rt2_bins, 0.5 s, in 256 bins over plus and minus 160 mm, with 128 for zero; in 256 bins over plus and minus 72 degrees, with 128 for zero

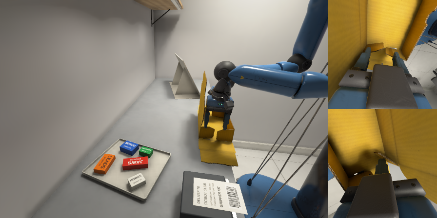R 504 -98 50, 51 21 -84, 86 -5 51, 0. L 485 97 73, 1 1 -100, -100 1 -1, 65. Base. Camera 594 693 423, 16 -89 -44, -98 -18 0

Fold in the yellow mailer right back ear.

0 143 144 128 119 124 125 255 128 128 128 128 128 128 76 128 128 128
